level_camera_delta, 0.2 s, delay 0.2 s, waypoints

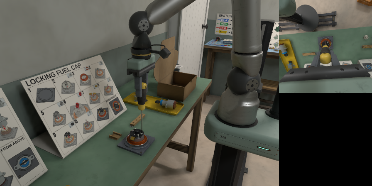R 10 302 697, 2 100 -1, -49 0 -87, 31. Base. Camera 1327, 0 40 91, 100 -1 0

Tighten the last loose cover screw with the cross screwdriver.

R500502501501606500469 B500500500
